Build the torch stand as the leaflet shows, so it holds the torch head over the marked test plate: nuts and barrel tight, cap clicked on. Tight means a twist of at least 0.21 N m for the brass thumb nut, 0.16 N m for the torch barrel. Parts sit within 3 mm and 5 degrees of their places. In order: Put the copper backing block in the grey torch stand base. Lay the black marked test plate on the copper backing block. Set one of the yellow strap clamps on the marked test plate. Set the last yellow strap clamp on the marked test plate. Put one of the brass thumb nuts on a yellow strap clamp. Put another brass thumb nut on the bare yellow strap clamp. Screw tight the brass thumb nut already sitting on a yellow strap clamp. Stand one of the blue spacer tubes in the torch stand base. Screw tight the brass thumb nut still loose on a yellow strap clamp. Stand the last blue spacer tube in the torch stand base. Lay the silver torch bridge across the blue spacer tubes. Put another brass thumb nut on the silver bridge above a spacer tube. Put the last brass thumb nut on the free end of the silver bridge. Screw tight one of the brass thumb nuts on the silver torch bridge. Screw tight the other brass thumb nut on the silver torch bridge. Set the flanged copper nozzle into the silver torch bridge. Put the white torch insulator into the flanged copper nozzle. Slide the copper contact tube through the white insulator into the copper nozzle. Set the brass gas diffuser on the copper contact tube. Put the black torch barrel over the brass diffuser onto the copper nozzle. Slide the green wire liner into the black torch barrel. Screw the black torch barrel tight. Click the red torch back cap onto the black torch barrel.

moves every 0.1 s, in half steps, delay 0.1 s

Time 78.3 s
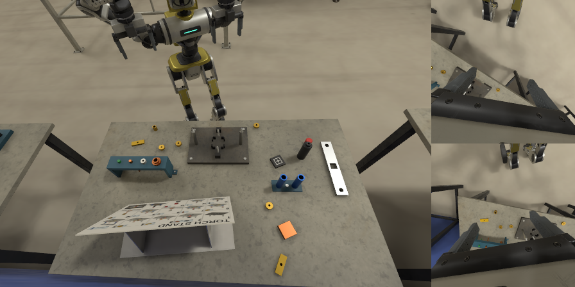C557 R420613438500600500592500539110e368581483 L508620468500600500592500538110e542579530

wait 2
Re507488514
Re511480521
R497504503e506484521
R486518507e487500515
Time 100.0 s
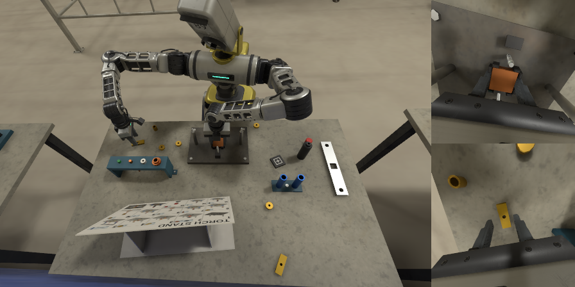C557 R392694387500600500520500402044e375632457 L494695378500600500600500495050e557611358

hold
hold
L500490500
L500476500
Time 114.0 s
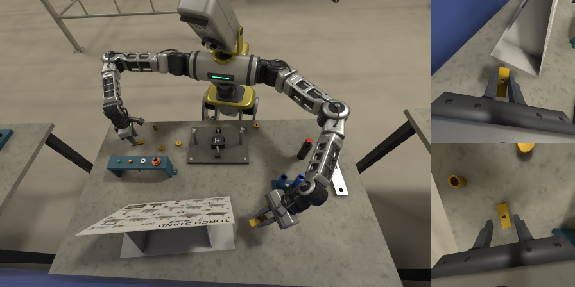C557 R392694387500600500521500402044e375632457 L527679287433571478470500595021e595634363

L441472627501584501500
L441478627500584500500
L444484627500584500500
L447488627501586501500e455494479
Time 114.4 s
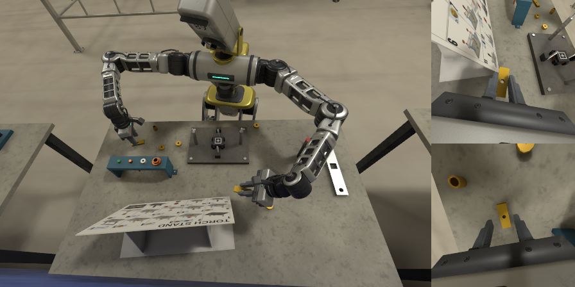C557 R392694387500600500520500402044e375632457 L514673313432571520529500596021e593634362

L450492626501586501500e445490475
L451498625501584499500
L452500623501584499500
L454502619501584501500
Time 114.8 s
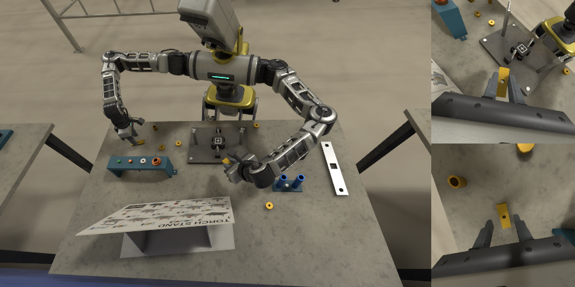C557 R392694387500600500520500402044e375632457 L503672343462571559584500555021e582632357

L456508610501578501500
L462516597500570500500
L474522565500548500500
L488526535500526500500
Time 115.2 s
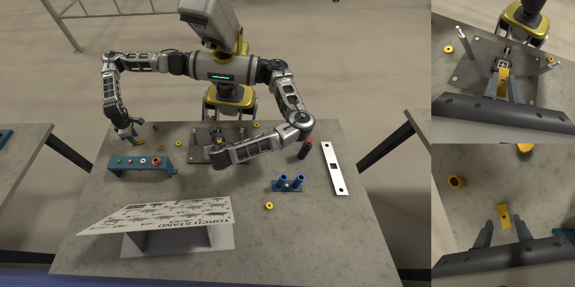C557 R392694387500600500520500402044e375632457 L494674366498571570600500502021e564634353

L498518511
hold
L499500499500500500500
hold
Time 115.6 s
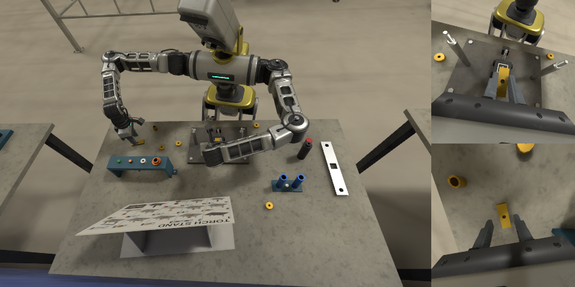C557 R392694387500600500521500402044e375632457 L494677368503571570600500496021e560636353

hold
hold
hold
R501512499 L499508501e496498499
R503524497 L499518501500502500500e493500499
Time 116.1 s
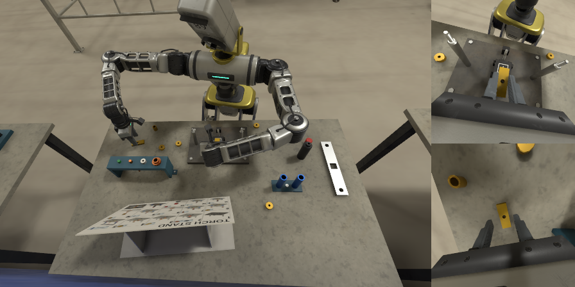C557 R392694387500600500520500402044e375632457 L493677368503571570600500496021e560636353

R503530497 L499530501
R501526499 L500536500
R501516499 L499532499
L500524500
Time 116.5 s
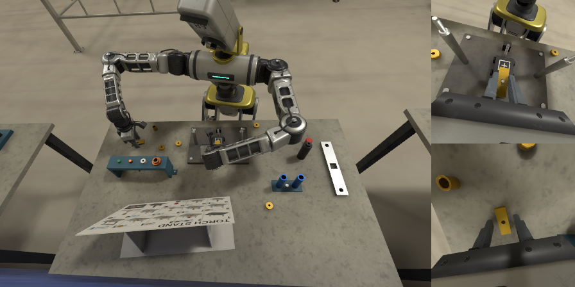C557 R392699386500600501520500402044e375632455 L493683369504571570600500494021e559637353

R500502500 L500512500
hold
hold
R500500500499500501460
R500500500499500501460
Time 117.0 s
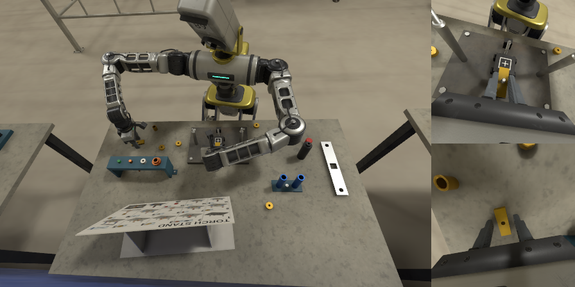C557 R392700386500600500520500402044e375632455 L493686369504571570600500495021e559639353

R500500500500500500460
R500500500501500499490
R500500500500500500490
R500500500500500500490
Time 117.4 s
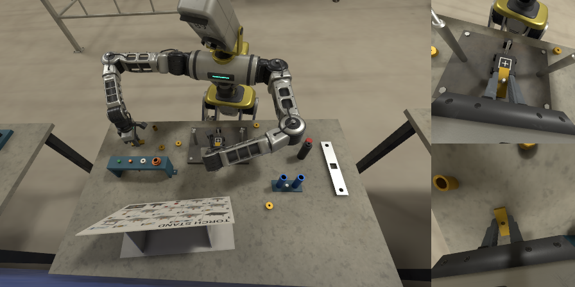C557 R392700386500600500521500402021e375632455 L493686369504571570600500495021e559639353

hold
hold
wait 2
L500500500500500500510
hold
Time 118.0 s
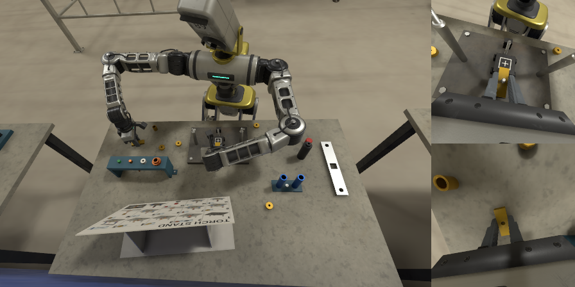C557 R392700386500600500521500402021e375632455 L493686369504571570600500495021e559639353

hold
hold
R501490501 L501492499
R504472501500498500500 L501474496499498499500
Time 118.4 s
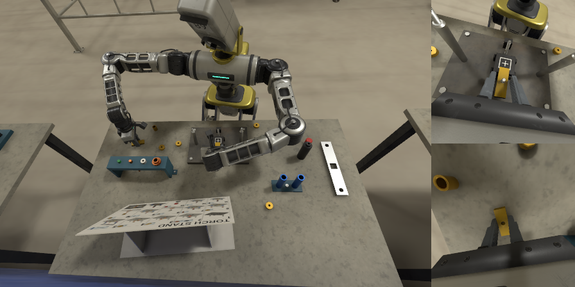C557 R392700386500600500521500402021e375632455 L493686369504571570600500495031e559639353

R522450509500492500500 L512466481490484499500
R552432519500480500500 L527470457477464499500
R580424530500470500500 L543484436469448496520
R596430537500464500500 L551498425461440492500
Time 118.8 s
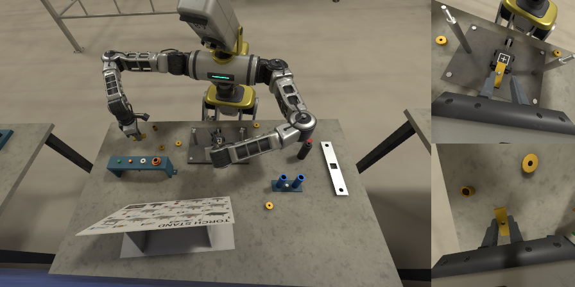C557 R400688389500600500530500405021e375632457 L497680362493578562599499512031e566635354

R603438540500462500500e503472484 L555510420461434487500e585464527
R609442540501460499500e505460470 L559512418465430482500e573466530
R614450534501458499500e511448451 L557512420472424480500e558472528
R619460525501456499500e520436429 L558512423476416479500
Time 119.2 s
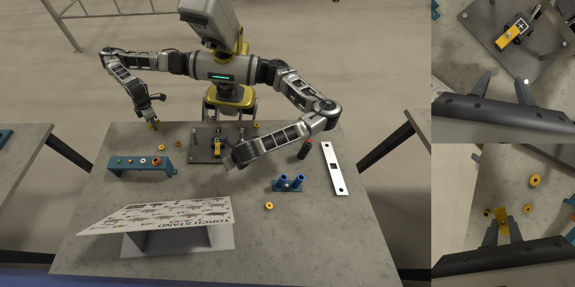C557 R422675397500600499556500417021e376626454 L509682345479593530581499559051e584627359

R624472514501454499500e532428406 L556510427483410477500
R629486505501452499500e548426388 L555508431489406479500
R630498495501452499500e569430377 L551508436493402481500
R630506489501452499500e584444374 L550508440496400483500
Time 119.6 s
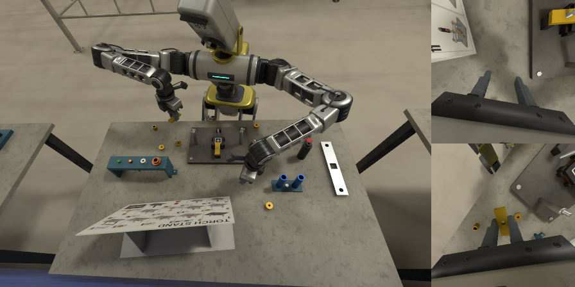C557 R448670399499600500581501441021e383611435 L521684330482598505526500597051e592622363

R629514481500454497500e599460376 L549506445499398486500
R627522477500454497500e609478383 L548508449502398489500
R624528471500456497500e614494395 L547506450505396491500
R620532470500458497500e614508411 L545506452507396493500
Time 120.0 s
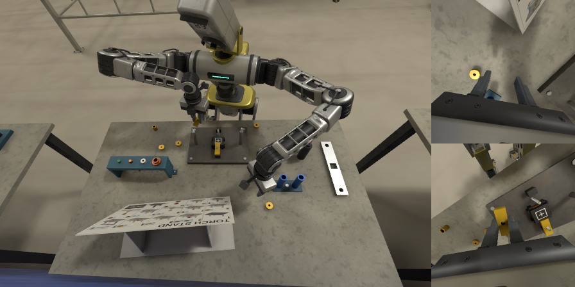C557 R472673396499600500594501467021e403602409 L530685319491600496461500592051e592620364

R599528473500464497500e596514433 L544508453507396493500
R571520480500474497500 L543516455508398494500
R540512488500486497500 L533522463507414495500
R518506495 L521528476504444498500
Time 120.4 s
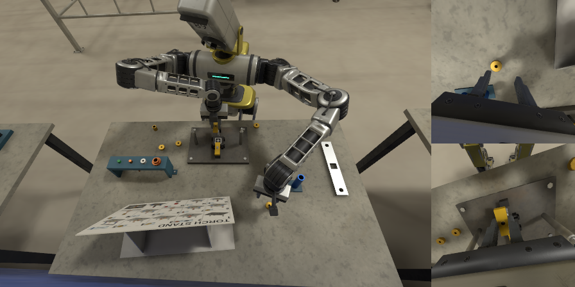C557 R493679390500600500600500494021e423604394 L540688308499600499405500531051e588620362

R504500498500498500500 L511524488501472499500
hold
L500504500
hold
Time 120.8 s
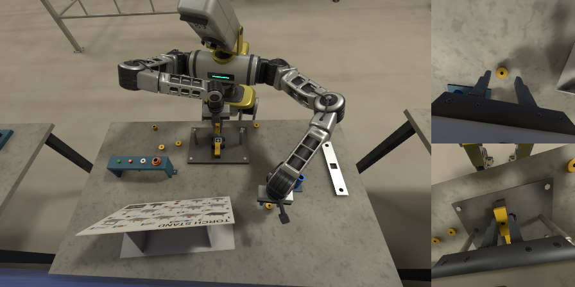C557 R494679390500600500600500495021e425605393 L542692305500600500401500513051e586622360

hold
hold
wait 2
R501510501 L503512497500508500500
R501522501500498500500 L505526497500516500500
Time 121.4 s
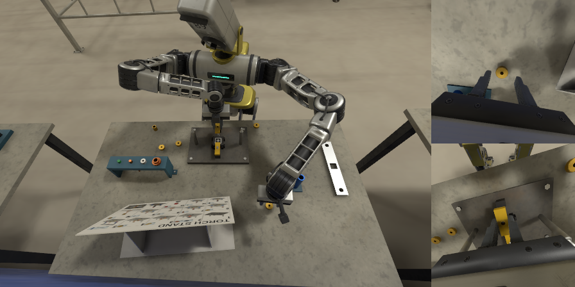C557 R494679390500600500600500495021e425605393 L542692305500600500401500514051e586622360

R500532500 L504534498500514500500
R500534500 L501530499
R500532500 L500520500500502500500
R500524500
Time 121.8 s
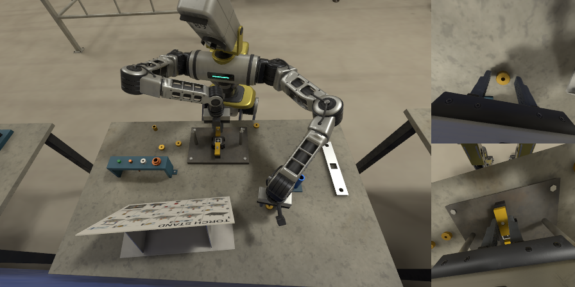C557 R494686390500600500600500496021e426607391 L543699305500600500402500522051e586625360

R500514500 L500502500
hold
hold
L500500500500500500460
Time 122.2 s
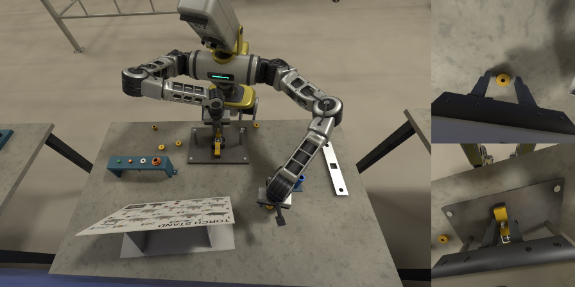C557 R494688390500600500600500496021e426609390 L543699305500600500402500522051e586626360

L500500500500500500460
L500500500500500500460
L500500500500500500490
L500500500500500500490
L500500500500500500490
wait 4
R500500500
hold
hold
hold
R500500500500500500510
hold
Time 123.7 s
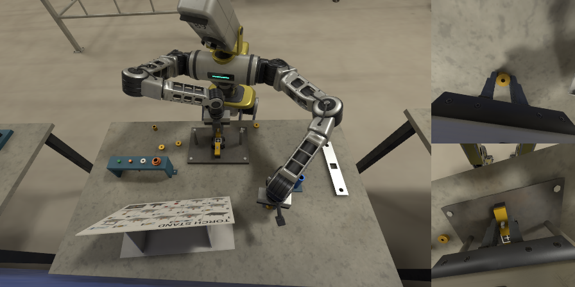C557 R494688390500600500600500496021e426609390 L543699305500600500402500522028e586626360

hold
hold
R500494500 L500494500
R499478501 L497478503500498500500
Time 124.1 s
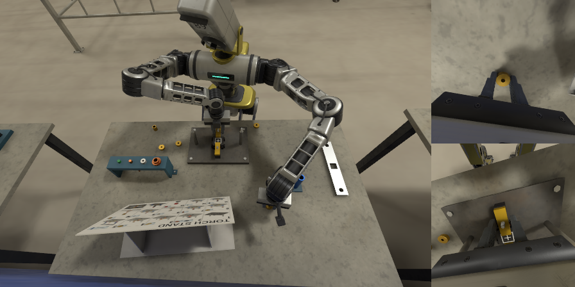C557 R494688390500600500600500496031e426609390 L543699305500600500402500522028e586626360

R488458505500498500500 L488458516500490500500
R466438518500496500500 L468438539500476500500
R439432529500492500520 L447432563501464501500
R412450542500488500500 L435438579501454501500
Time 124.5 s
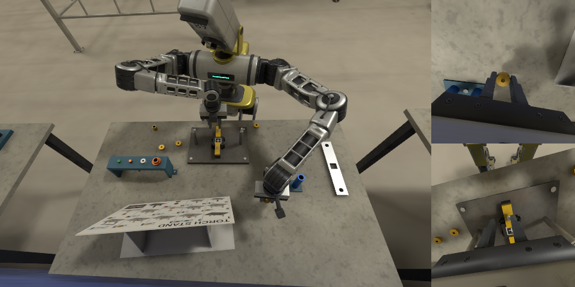C557 R490678392500600500600500498031e421605393 L538689311500600500400500510028e587621361

R393478539500484500500e390506576 L429452587500448500500
R385504518500484500500e389528583 L424462593500446500500
R386524493501484501500e397548580 L421472596501444501500
R397542462501484501500e422560564 L421480596501442501500
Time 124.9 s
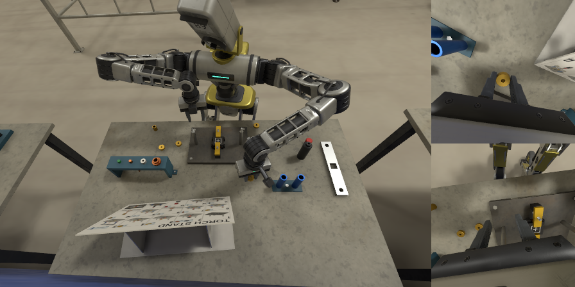C557 R470674398501600499600500508051e399606409 L525680327500600499403500477028e586613363

R408554440501484501500e445558547 L421488596503442500500e449458500
R419562434501486501500 L421494596503442500500
R436562443499490501500 L421500596501442501500
R461554463499494501500 L424504593500444500500
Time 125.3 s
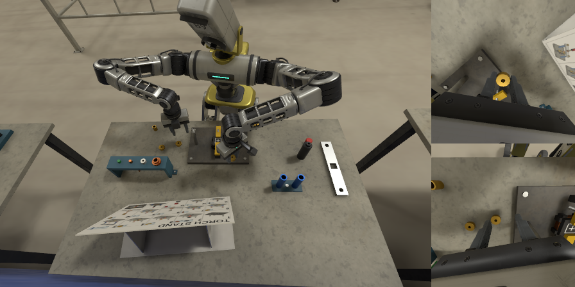C557 R449686387501600501598499520051e386619421 L506677350500600500424500435028e576604364

R480538480 L434506581500452500500
R491520492 L451504558501466501500
R497506497499500501500 L471504533501478501500
L488502513
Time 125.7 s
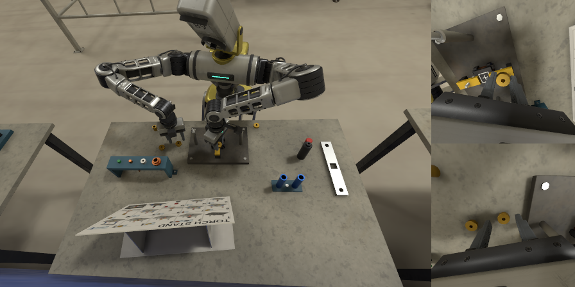C557 R445692383501600500598499522051e385624421 L494678366500600500447500415028e562598365

L497500503
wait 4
L500500500
hold
hold
R501506499500488500500 L500508500
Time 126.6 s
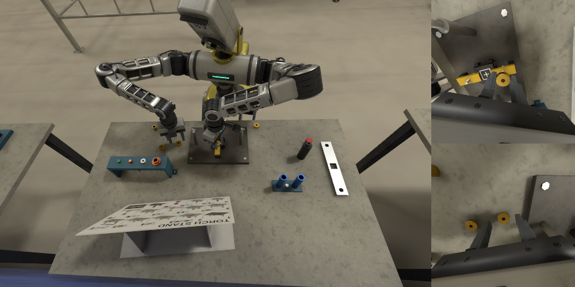C557 R445692383500600500598500522051e385624421 L493678366500600500449500414028e561597365

R501512496500476500500 L499518499
R501520496500466500500 L499520499
R501526496500464500500 L500516500
R500528497500476500500 L500514500
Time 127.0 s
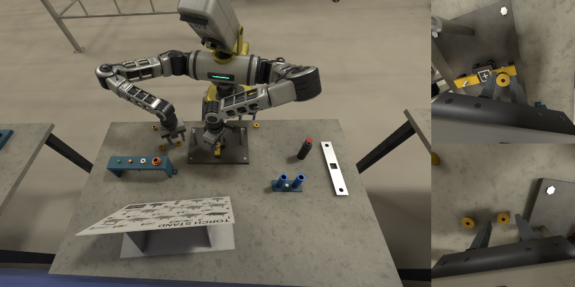C557 R445695382500600500593500536051e385625420 L493681366500600500449500414028e560599364

R500524497 L500514500
R500514500
hold
R500502500
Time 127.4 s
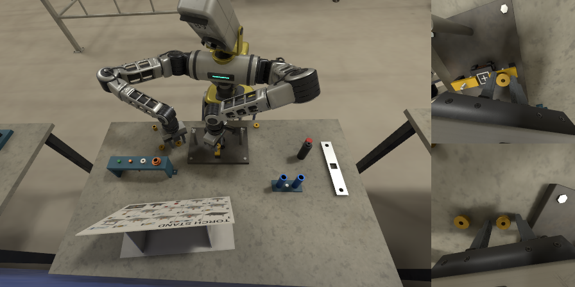C557 R445699382500600500589500546051e385627419 L493684366500600500449500414028e559600363

R500502500500500500460e500492500
R500500500500500500460
R500498500500500500469
R500500500
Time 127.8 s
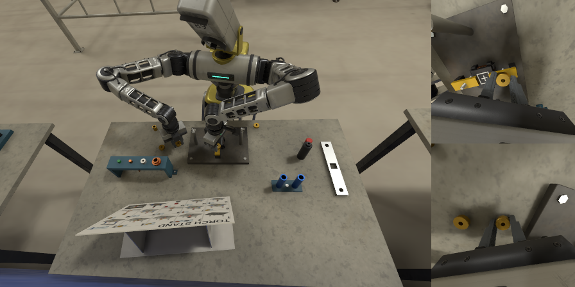C557 R445700382500600500589500546028e385626419 L493684366500600500449500414028e559600363

hold
hold
L500502500499548501500
L500502500499596501500
L499502499500616500500
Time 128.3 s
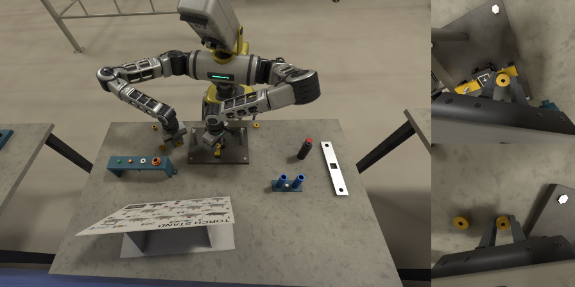C557 R445700382500600500589500546028e385626419 L493684366500600500439500421028e560600363

L499502499500618500500e508524488
L499502499500618500500
L500502500500618500500
L500502500500618500500
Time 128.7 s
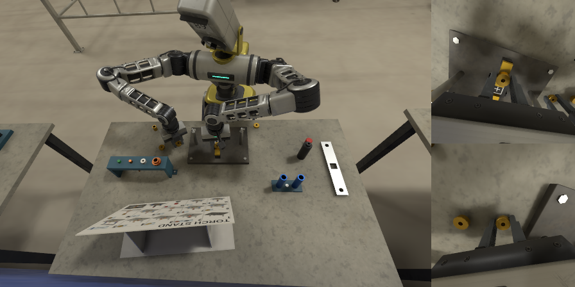C557 R445700382500600500589500546028e385626419 L493684366500600500400500506028e561606360

L500502500500618500500
L500502500500616500500e504520493
L500502500500616500500
L500502500500618500500
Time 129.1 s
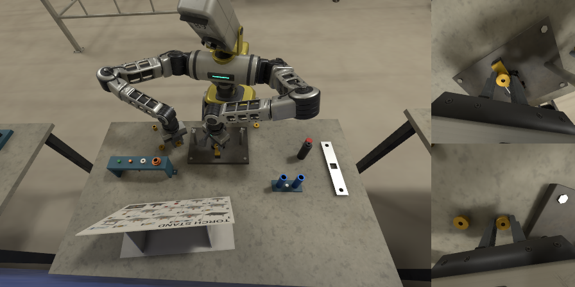C557 R445700382500600500589500546028e385626419 L493684366500600500431500573028e563611358

L500502500500618500500
L500502500500618500500e501514496
L500502500500618500500
L500502500500618500500
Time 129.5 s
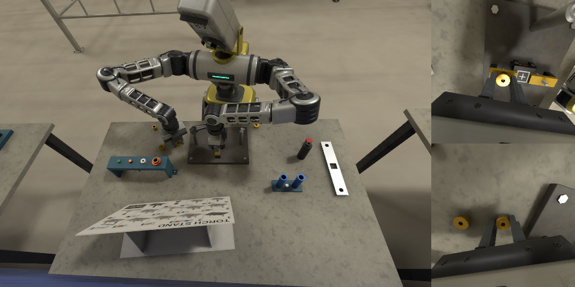C557 R445700382500600500589500546028e385626419 L493684366500600500522500598028e563615357

L500502500500618500500
L500502500500618500500
L500502500500616500500e500512497
L500502500500616500500
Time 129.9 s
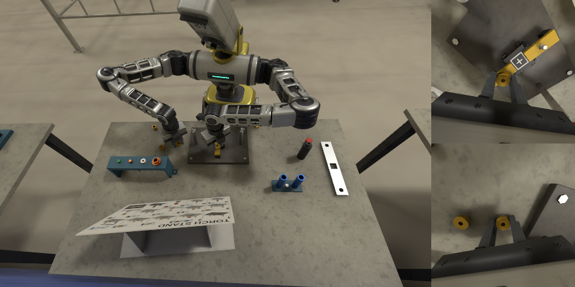C557 R445700382500600500589500546028e385626419 L493684366500600500583500555028e564619355

L500502500500618500500
L500502500500618500500
L500502500500618500500e501508499
L500502500500618500500
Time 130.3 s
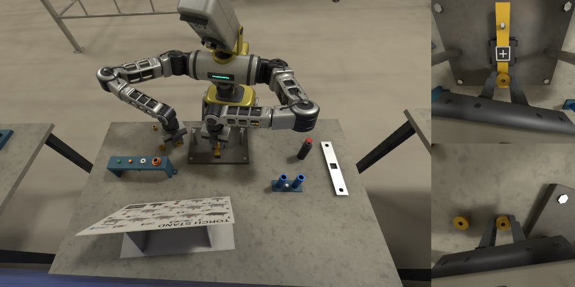C557 R445700382500600500589500546028e385626419 L493684367500600500593500462028e564622355

L500502500500618500500
L500502500500618500500
L500502500500608500500
L500502500500568500500
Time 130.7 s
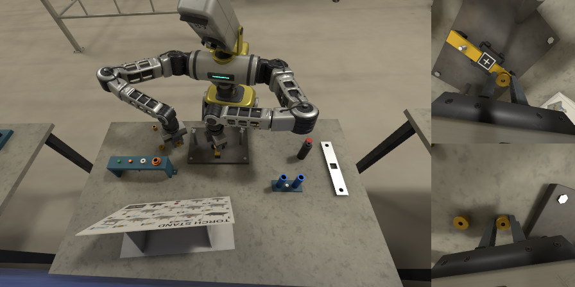C557 R445700382500600500589500546028e385626419 L493684366500600500541500409028e564625354

L500502500499526501500
hold
L500502500500500500500
hold
L500502500500492500510
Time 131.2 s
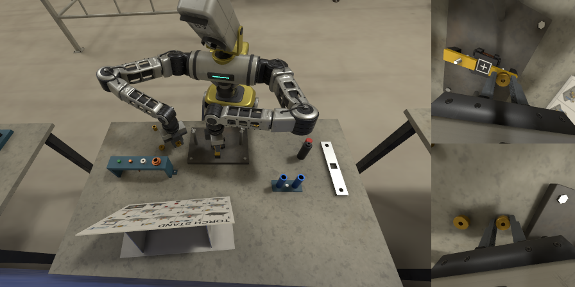C557 R445700382500600500589500546028e385626419 L493684366500600500511500401028e565626354

L500502500500452500500e499490501
L500502500500406500500
L500502500500384500500
L500502500500380500500
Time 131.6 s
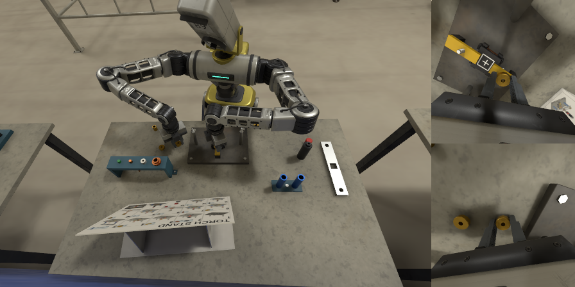C557 R445700382500600500589500546028e385626419 L493684366500600500544500410028e564625354

L500502500500380500500e497484503
L499502499501382501500
L500498500501382501500
L500498500500382500500e500484503
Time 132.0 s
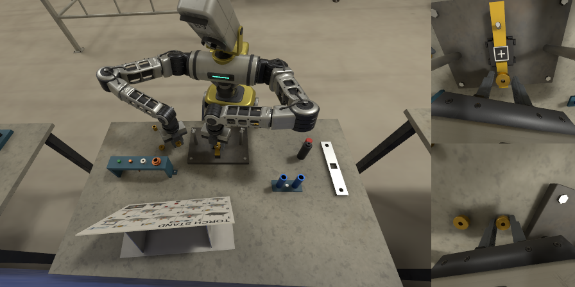C557 R445700382500600500589500546028e385627419 L493684366500600500597500476038e564622355

L500500500500382500500
L500500500500382500500
L500500500500382500500e499482504
L500500500500382500500
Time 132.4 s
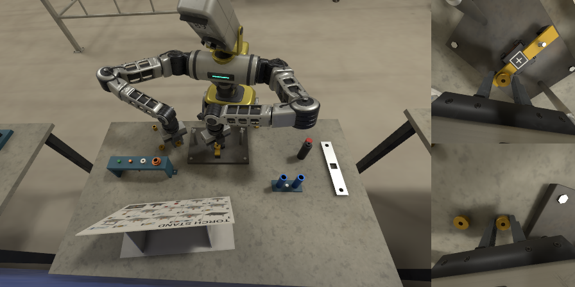C557 R445700382500600500589500546028e385626419 L493684366500600500581500559038e564619355

L500500500500382500500
L500500500500382500500e499482504
L500500500500382500500
L500500500500382500500
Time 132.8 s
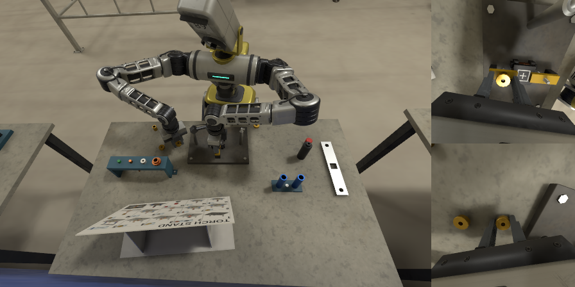C557 R445700382500600500589500546028e385626419 L493684366500600500517500598038e563616356

L500500500500382500500e496478507
L500500500500382500500
L500498500500382500500
L500500500500382500500
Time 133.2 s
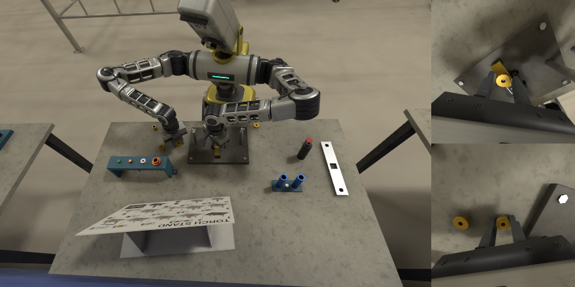C557 R445700382500600500589500546028e385626419 L493684366500600500436500577038e562611358

L500500500500382500500e494474510
L500500500500382500500
L500500500500382500500
L500500500500382500500
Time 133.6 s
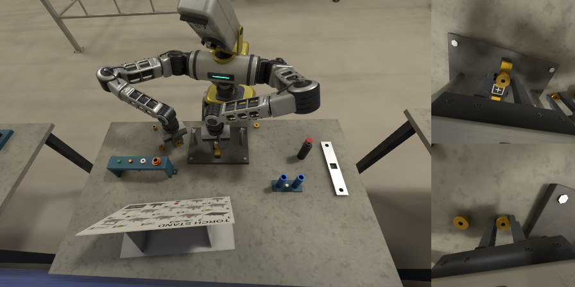C557 R445700382500600500589500546028e385626419 L493684366500600500401500489038e561606360

L500500500500384500500
L500500500500400500462e490472515
L500500500500480500500
L500500500500568500500
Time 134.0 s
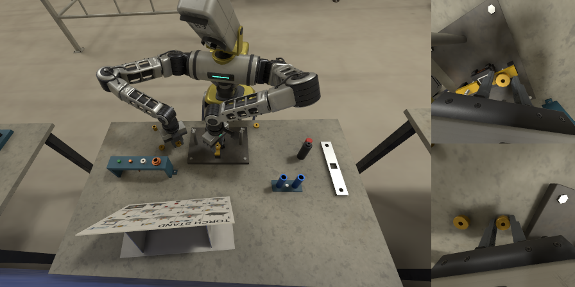C557 R445700382500600500589500546028e385626419 L493684366500600500440500420037e560601362

L500500500500612500500
L500500500500620500500
L500500500500620500500
L500500500500620500500
